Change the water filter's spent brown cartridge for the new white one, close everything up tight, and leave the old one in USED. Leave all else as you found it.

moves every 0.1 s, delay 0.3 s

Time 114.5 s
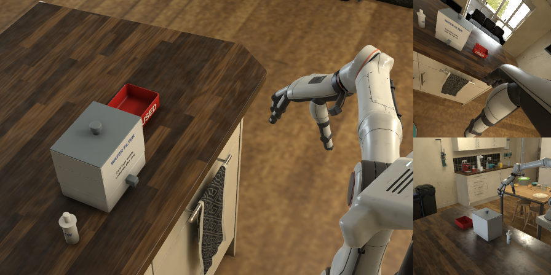C546 R561775526500600500422500562136t521485675i530648677m506649678r482650673l460647646e574697409

hold
R500497500
R500490500e500491500
R500481499e500482500
R500476499e500478499
R500475499e500479499
R499476500e500479500
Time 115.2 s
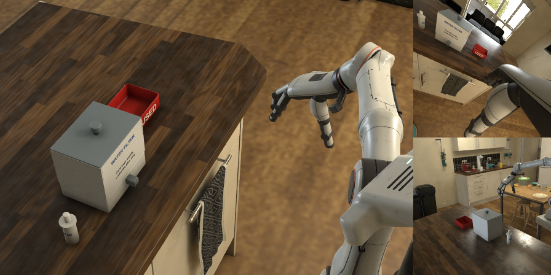C546 R561771526500600500422500562136t521485675i530648677m506649678r482650673l460647646e574695409

R499481500e500480500
R500488500e500481501
hold
hold
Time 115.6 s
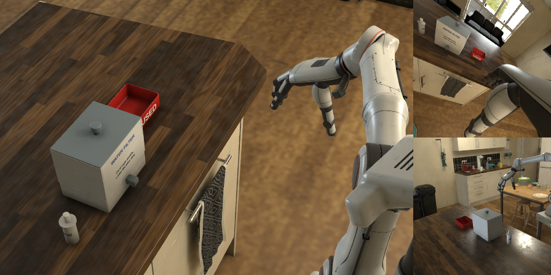C546 R561762526500600500422500562136t521485675i530648677m506649678r482650673l460647646e574686409

hold
hold
hold
B502501500
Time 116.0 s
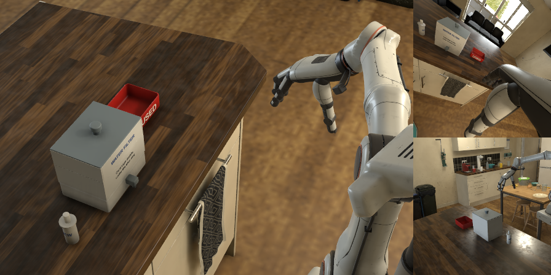C546 R561759526500600500422500562136t521485675i530648677m506649678r482650673l460647646e574681409

B511504500
B526508500
B540513499
B549516499
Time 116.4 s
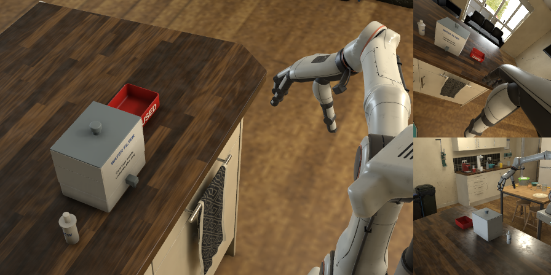C546 R561759526499600500422500562136t521484675i530648677m506649678r482650673l460647646e573681409

B552518499
B550517499
B545515499
B534511500
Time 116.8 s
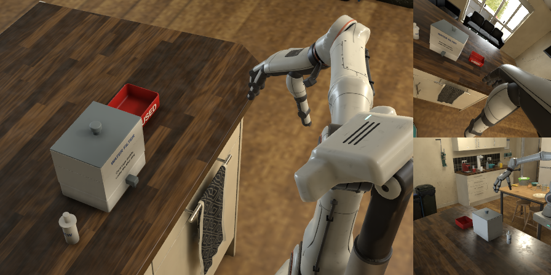C546 R543759533499600500422499563136t521484675i530648677m506649678r482650673l460647646e558681415

B520507500
hold
hold
hold
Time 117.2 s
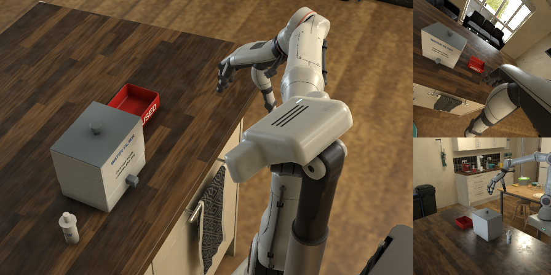C546 R525759540500600500422500563136t521484675i530648677m506649678r482650673l460647646e539681422

hold
hold
hold
hold
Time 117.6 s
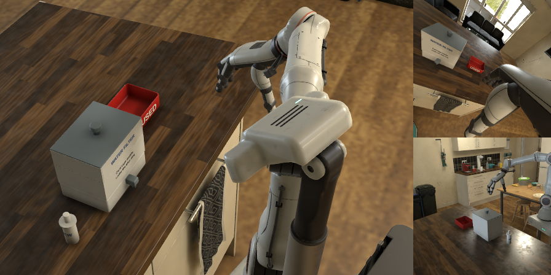C546 R526759539500600500422500563136t521484675i530648677m506649678r482650673l460647646e537681422

hold
Ri499500500m500495500r500499500
Ri496500500m500466495r500478502l501493503
Ri494500500m501428470r501439488l503462509
Ri493500499m502426443r503413448l509419487
Rm503453439r503433425l509417448
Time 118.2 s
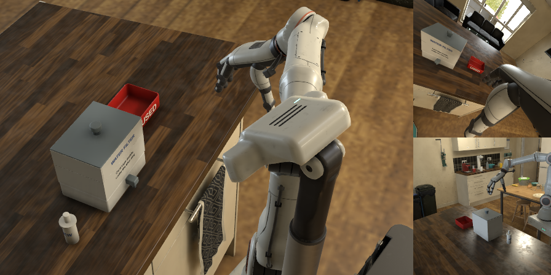C546 R525759540500600500422500563136t521484675i530649677m506648678r482650673l460647646e537681422

Rm502482463r502471437l506450435
Rm501496487r501497470l501490455
Rm500498492l500502482
Rt500501500i499500500r501500497l501501493
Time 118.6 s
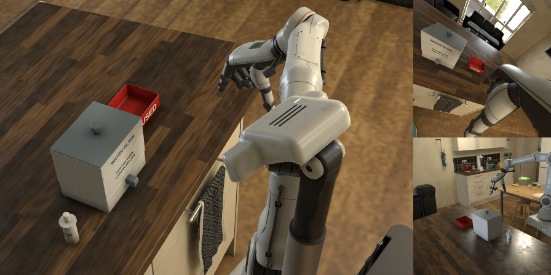C546 R525759540500600500422500563100t521484675i522645678m508567624r485560625l468566634e537681422

R492496499500499500500t500507501i500495500l501500496
R481492498t500512501i500490500r500500499
R468492496500498500500t500516501i500489500
R458494495500497500500t500513500i500490499
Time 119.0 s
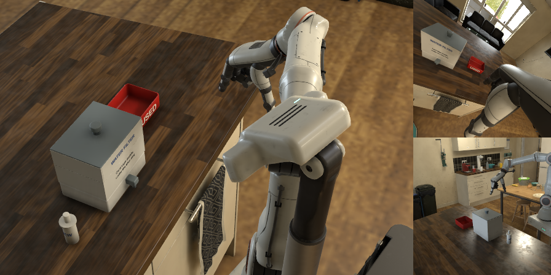C546 R525759540500600500422500563097t521485675i522643678m508562607r486557595l469555587e537681422

R451496494500496500500t500513500i500489500
R447496494500496500500t500513500i500488500
R448496494501496501500t500504500i500496500
R447497494501496501500t500518500i501483500m501500497r500501497l501501498
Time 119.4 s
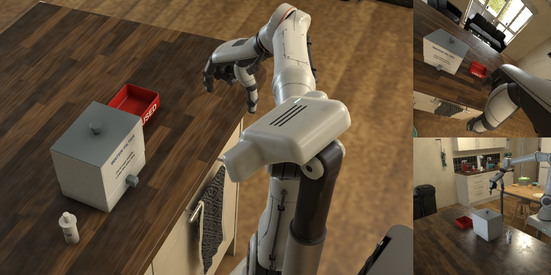C546 R515756538500600500421500561077t522499677i521632678m508562606r486557594l470555585e537681420

R447498494500497501500t500502500i500497500m501500500r500501500l501500500
R447498494500496501500t500503500i500498500m500500501r500500501
R448499494501496502500
R446499494501496502500
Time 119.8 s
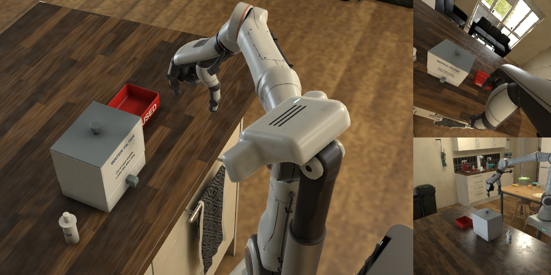C546 R490755535501600500417501555057t522513677i522619678m509562605r486557593l470555585e538681420

R447499494500496502500
R448499495500497501500
R448499495501497501500
R447499494501496502500
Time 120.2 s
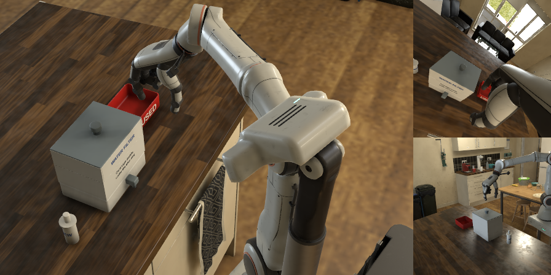C546 R466754532501600500414501550052t522516677i522616678m509562606r486557594l470555585e537681425

R450500494500496502500
R454500495500497502500
R465500496500498502500
R475499497500498501500
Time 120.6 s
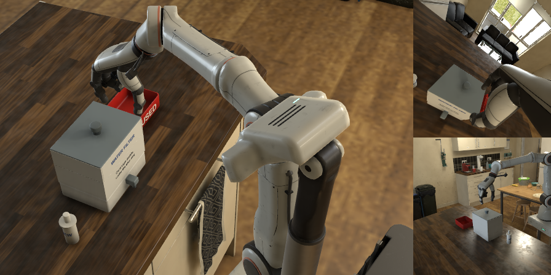C546 R443754529501600500411501546052t522516677i522616678m509562606r486557594l470555585e531682433

R487499499
R495499500
R499499499501500502500
R501499499
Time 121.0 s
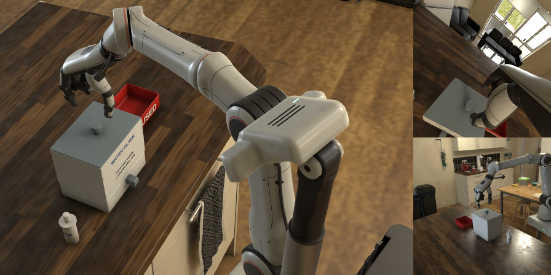C546 R427754527502600499409502542052t522516677i522616678m509562606r486557594l470555585e525683439

hold
hold
hold
hold
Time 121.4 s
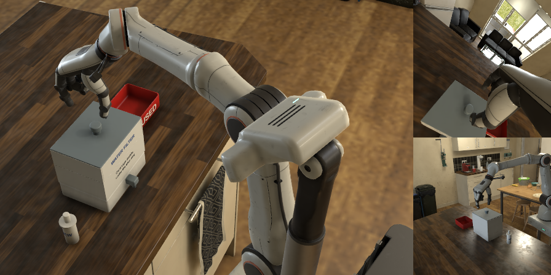C546 R425754527500600500409500542052t522516677i522616678m509562606r486557594l470555585e524683439

hold
R502498499
hold
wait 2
R507505494t500504500i500496500
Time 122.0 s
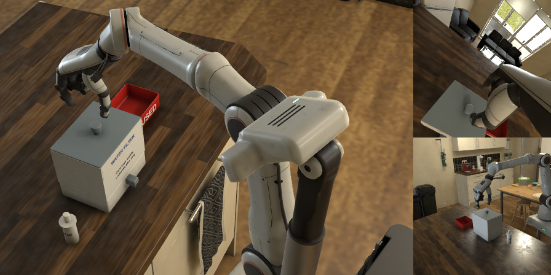C546 R425754527500600500409500542052t522516677i522616678m509562606r486557594l470555585e525683439

R513511489499501500500t500509500i500490500
R512518489t500511500i500488500
R508523493500501500500t500504500i500495500
R504524497t500503500i500495500
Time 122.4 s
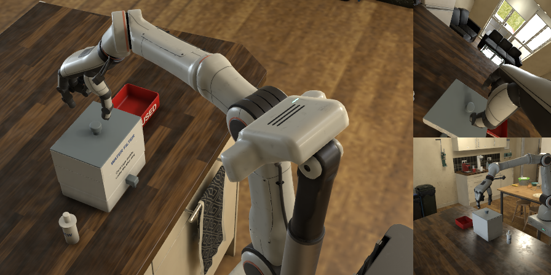C546 R427756525500600500409500542050t522517677i522615678m509562606r486557594l470555585e526683438

R501517499t500503500i500495500
R501509500
R501502499t500505500i500495500
Rt499505500i499495500
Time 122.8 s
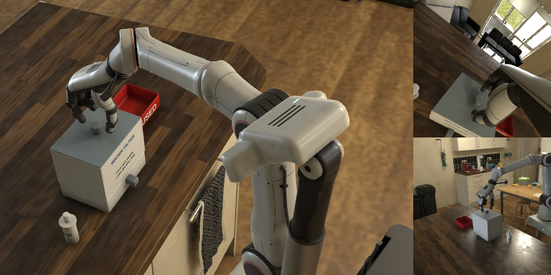C546 R430765523500600499410500543038t522525677i522605678m509562606r486557594l470555585e528682436

Rt499505500i499495500
Rt500505500i500494500
Rt500505500i500494500
Rt500505500i500494500
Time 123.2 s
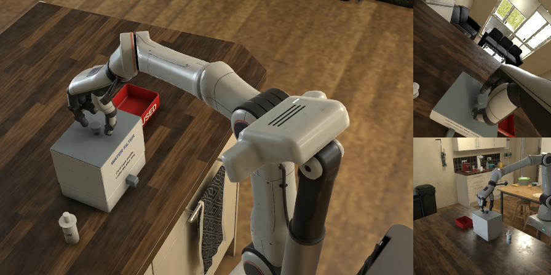C546 R430767523500600499410500543029t521531677i522599678m509562606r486557594l470555585e527682436

Rt500505500i500494500
Rt500505500i500494500
Rt500505500i500493500
Rt500505500i500499500
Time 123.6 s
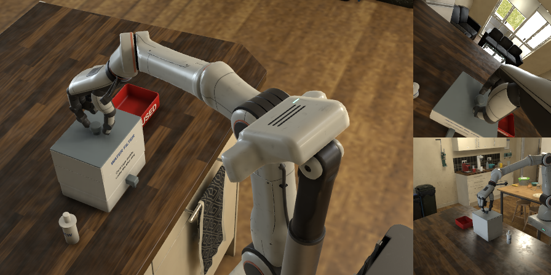C546 R430767523500600499410500543020t521536677i522593679m509562606r486557594l470555585e527682436

Rt500505500i500500499
Rt500501500i500495499
Rt500507498i501487497m500500497r500500498l500500498
Rt501514496i503480495m500499495r500500496l500500496
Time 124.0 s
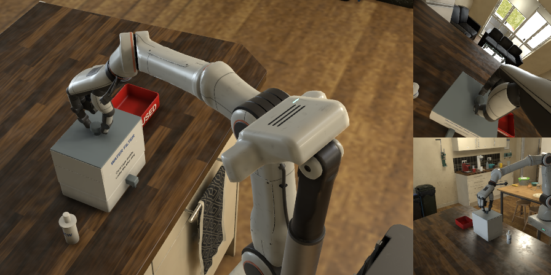C546 R430767523500600499410500543013t521542677i522589679m509562606r486557594l470555585e527682436

Rt502520494i504476492r500500496l501500496
Rm500500495r500500496l501501496
Rm500500495r500500496l501501496
Rr500500496
Rm500500496r500501496l500501497
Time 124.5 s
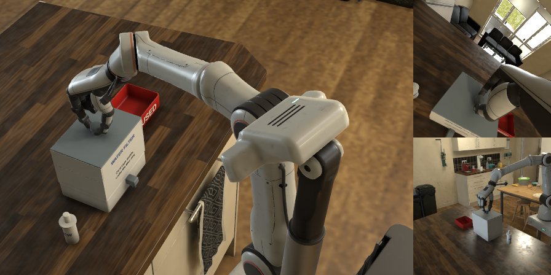C546 R430767523500600500410500543010t521543677i522587679m509562602r486557590l470555582e527682436

R502498499m500500496r500501496l500501497
R502493500
R501485500m500500496r499501496l500501497
R500476500i503478493m500500496l500501497
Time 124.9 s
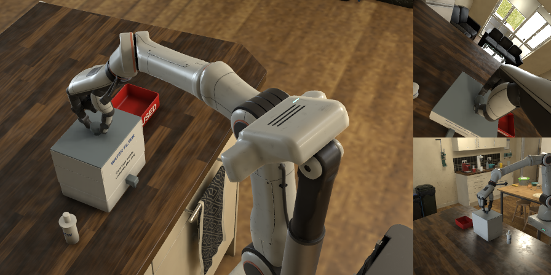C546 R430767523500600500410500543010t522543677i522587679m509562597r486557586l470557578e527682436

R497471501
R488474505m500501497r500502498l500501498
R478481511
R466487517
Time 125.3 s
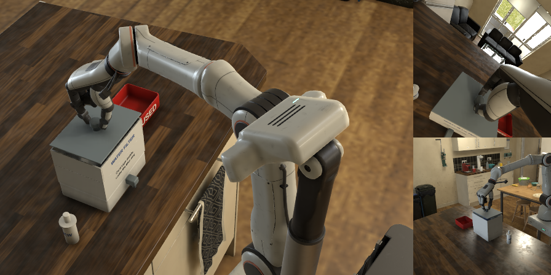C546 R430761523500600500410500543011t522543677i522586679m509562592r486558581l469558574e528682436

R458491521m500501499r499502499
R455496521
R454500522
R457507520
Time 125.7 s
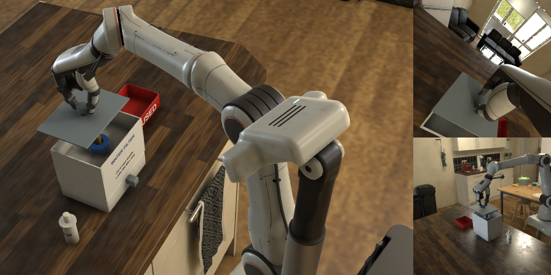C546 R420752527500600499410501543011t521542677i522586679m509563589r486560580l469559572e521684442

R462515518
R469525515
R474534513
R479543510
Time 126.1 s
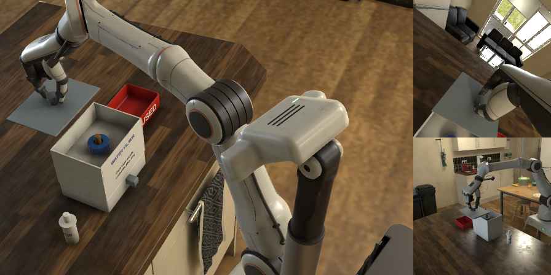C546 R400753536501600499410502543012t521542677i522586679m509564589r485561579l469559572e505693456

R484548508
R489552506
R492553504
R495553502
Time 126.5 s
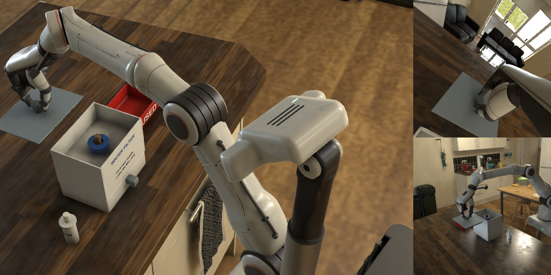C546 R387767542501600499410502543012t521542677i522586679m509564589r485561579l469559572e495703463

R498553501
R500548500
R501539500
R502528500
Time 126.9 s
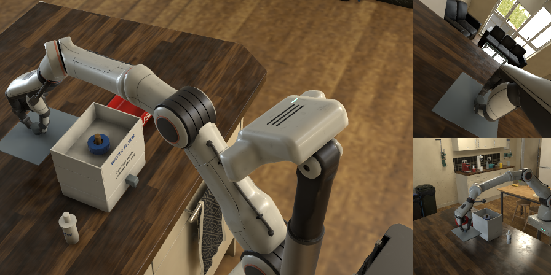C546 R383790544501600499410501543012t521542677i522586679m509564589r485561579l469559572e490708467

R502519500t501515496i502484495
R501507500t500505499i501495499
R502503499t500499500i500501500
Rt500499500i500501500
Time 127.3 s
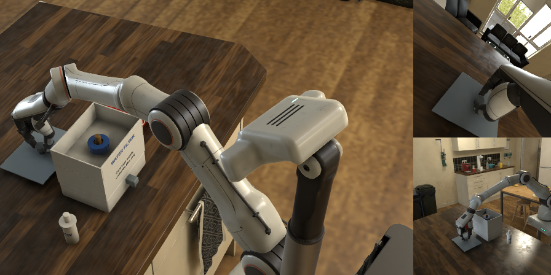C546 R382809544501600499410501543012t521542677i522586679m509564589r485561579l469559572e487713470

R502502499t500498500i499502500
Rt500498500i499502500
Rt500495499i499507499m500499502r500499502l500499502
Rt500493500i499510499m500500503
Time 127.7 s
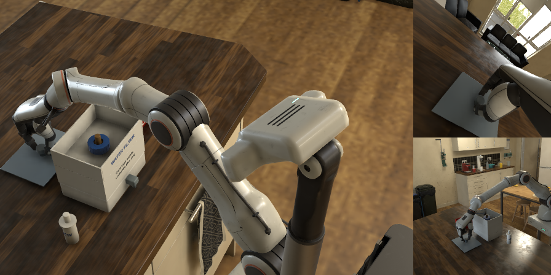C546 R382810545500600500410500543015t521540677i522588679m509564589r485561579l469559572e487713470

Rt500496500i500508499m500498510r500497509l500499506
Rt501500500i500503500m500499506r500498506l502496506
Rt500502500m500499510r501497506l502498508
R501497499t500498500i500502500m500500508r501498505
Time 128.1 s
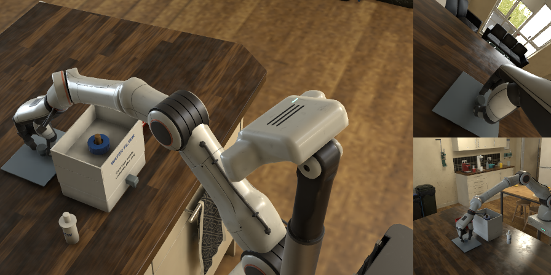C546 R382811544500600499410500543022t521536676i521594678m509564590r485560581l468558573e487713470

R501488499t500492500i500508500l500501504
R501477500500502500500t500487500i500512500r500500503l500500503
R501471500500510500500i500510500m499500502r499500502
R502471498500519500500r499501502
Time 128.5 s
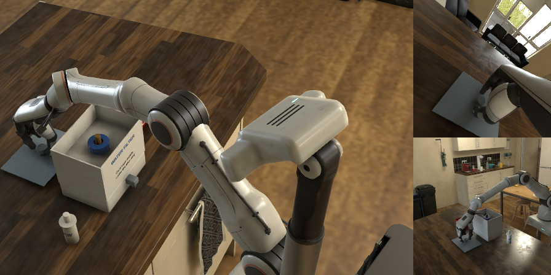C546 R382810544500600499410500543024t521535677i521599678m509562601r486556589l470556582e487713470

R503472497500523500500r500501502
R504472497501525499500
R505472497501525499500
R507470496500527499500
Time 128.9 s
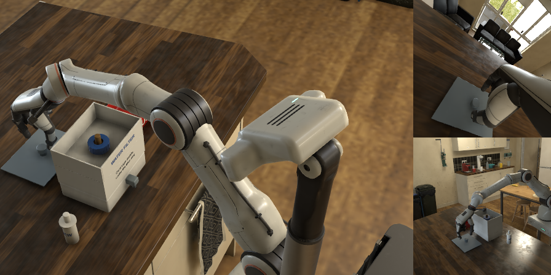C546 R383800544500600499417500556042t521523677i521611678m509562605r486556592l469556584e489708466

R512467495500531499500
R515466493501534499500
R519468490501535498500
R523471489501535498500
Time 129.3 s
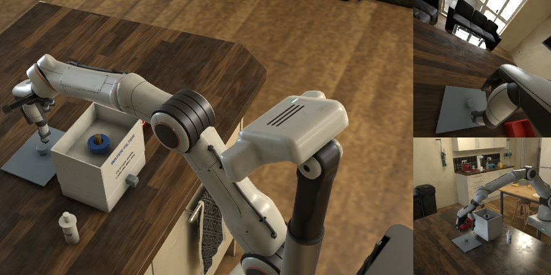C546 R385788543499600499445501583043t521522677i521611678m508562605r486557594l469556585e490704459

R526474488500535498500
R529478486499535498500
R531483485499534497500
R532487484499534497500
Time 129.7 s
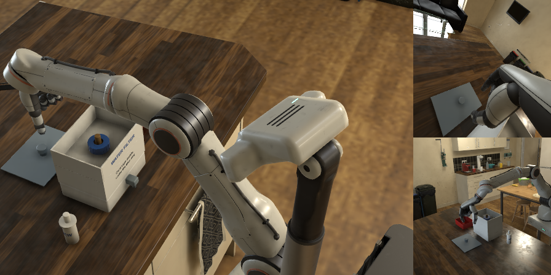C546 R391776540498600500487500599043t521522677i521611678m508562605r486557594l469556585e489701453

R533489484499535498500
R534492484499534498500
R535495483499534498500
R536497483498535498500
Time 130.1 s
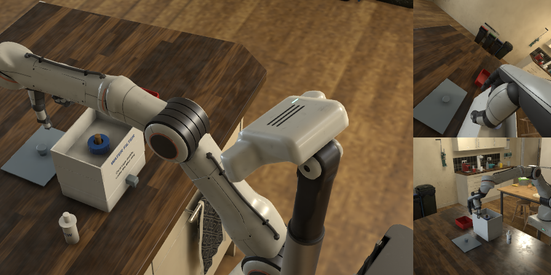C546 R405766534498600501545500589043t521522677i521611678m508562605r486557594l469556585e487702452

R536499483498534498500
R530503486498530498500
R521507490498525498500
R513509494498516498500
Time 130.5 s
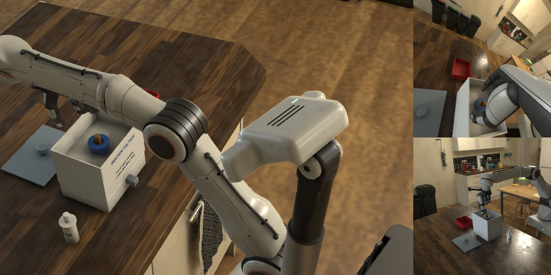C546 R420763527497600502584501555043t521522677i521611678m508562605r486557594l469556585e487703453

R508507497498507498500
R505502498
hold
hold
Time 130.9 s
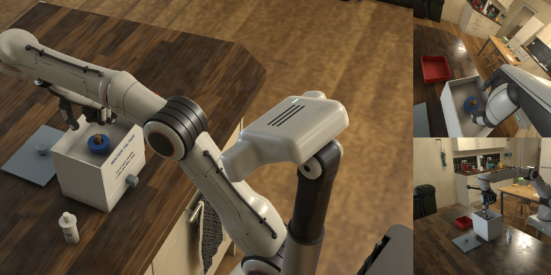C546 R429765523498600501598501522043t521522677i521611678m508562605r486557594l469556585e486704456

hold
hold
R502507500t500502500i500499500
R502515500t500501500
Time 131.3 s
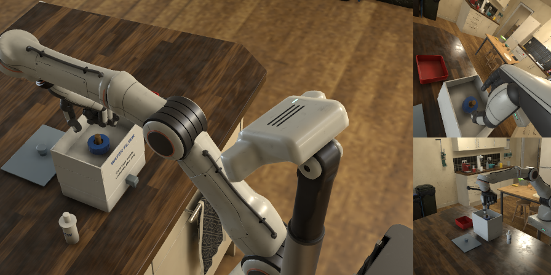C546 R430766523500600500598500520043t521522677i521611678m508562605r486557594l469556585e486705456

R502520500
R501522500i500499500
R501523500
R501522500t500503500i500497500
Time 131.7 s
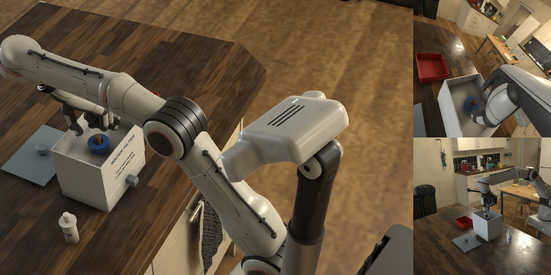C546 R430770523500600500598500520042t522523677i521611678m508562605r486557594l469556585e486705456

R502517500t500509500i500492500
R502512499t500501500i500497500
R501504500t501510499i501490499m500500498r500500499l501500499
Rt501521496i502479496m501500495r500500496l501500496
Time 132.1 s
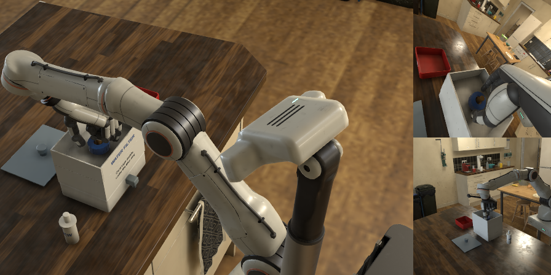C546 R430780523500600500598500520040t522524677i521609678m508562605r486557594l469556585e486706457

R501499500t503535491i504466491
Rt503536490i504466490m500500495r500500496l501501496
Rt503538489i504465489m500500496r499500496l501501496
Rm500500496r499500496
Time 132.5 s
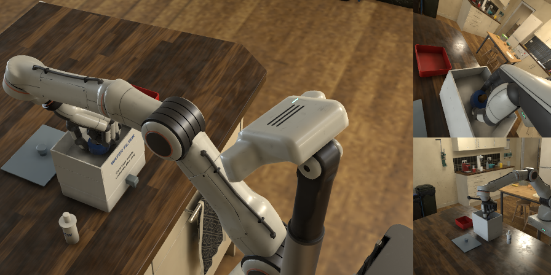C546 R430783523500600500598500520030t522530676i522602678m509562603r486557592l470556583e485706457

Rm500500496r500501496l500501497
R502499499m500500496r500501496l500501497
Rm500500496r500501496l500501497
Rm500500496r500501496l500501497
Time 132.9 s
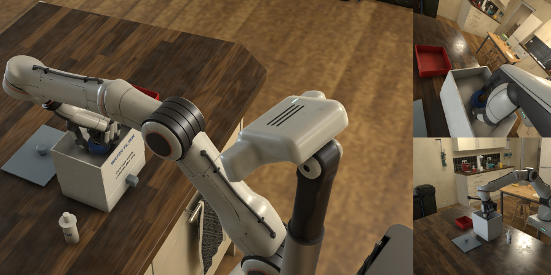C546 R430783523500600500598500520029t521532676i521601678m509562597r486557587l470557578e485706457

Rt503534491i505468491m500501496l500501497
R502499499500496500500t502530492i504472492r499502498
R502499499500490500500t502527494i504475494m500502498l500501499
R502499500500483500500t501525495i503477495r499502499
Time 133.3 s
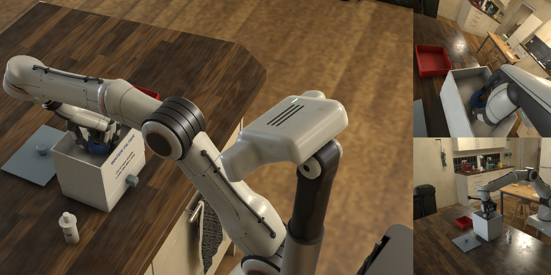C546 R430783523500600500598500520029t521531676i521601678m509562592r486558582l469558574e486706457

R502499500500476500500t499524495i504479495r500502499
R502499500500465500500t497522495
R501499501500456500500t496520495i503481496
R501499500501452500500
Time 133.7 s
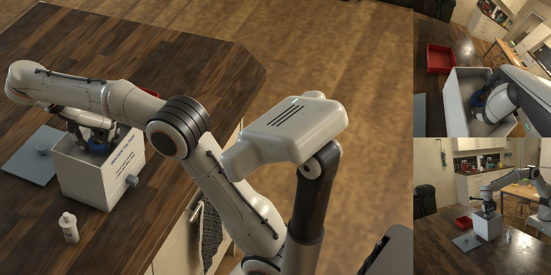C546 R430783523500600500593500538030t525531677i520601678m509564589r486560580l469560572e488703454

R502499500501452501500t499523495i503478495
R502499499500453501500t501526494i503476494
R502499499500453501500t501527494i503475494
R502499499500455502500t501527493i503474493
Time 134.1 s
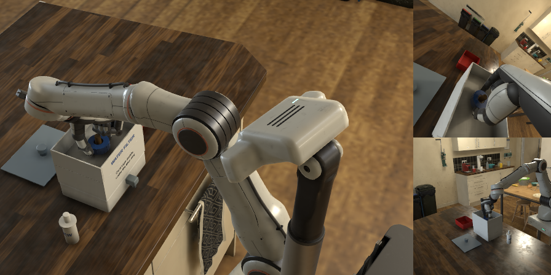C546 R430783523501600500551500586030t521531676i521601678m509564589r486561580l469560572e501691444

R502499499501462502500
R502499500500470502500
R502499500500473501500
R502499500500475501500
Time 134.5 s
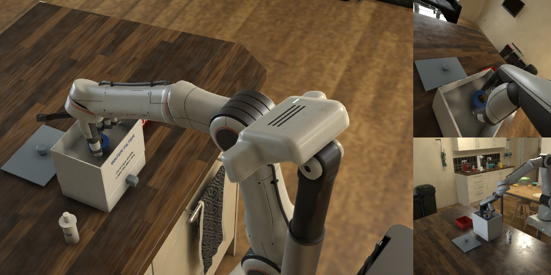C546 R430782523501600499485501599030t521532676i521601678m509564589r486561580l469560572e518684437

R502499500500477501500
R502499500499479501500t501528493i504472493
R502499500499481501500
R502499501500481501500
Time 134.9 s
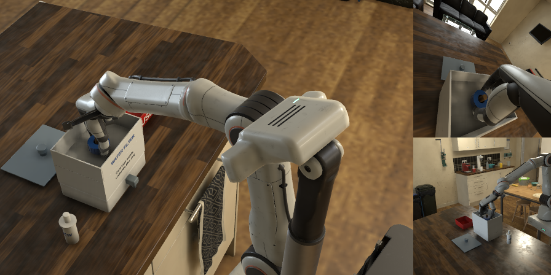C546 R430782523501600500447500585030t521532676i521601678m509564589r486561580l469560572e525683435

R502499501500480501500
R502499501499480500500
R502499501499479500500i504473493
R502499501499479501500
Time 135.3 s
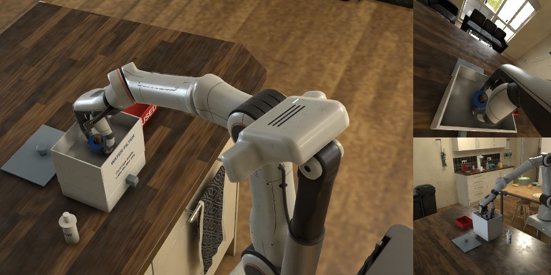C546 R430782523500600500425500566030t521532676i521601678m509564589r486561580l469560572e526683436

R501499501499478501500
R501499501499478500500t502528493i503472493
R501499501499474500500t502530492i502471492
R501500500499469500500
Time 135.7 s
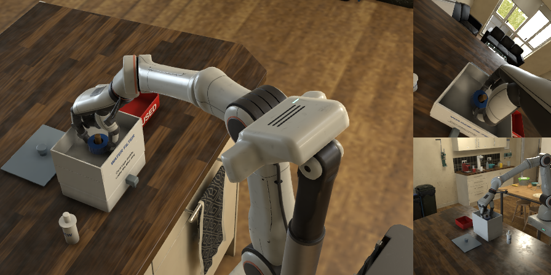C546 R430782523500600500408500539030t521532676i523601678m509564589r486561580l469560572e525683439

R501500501499464500500i503471492
R501499501499458500500t502529493i504472493
R500499501499455500500t502528493i505473493
R500500501498453499500
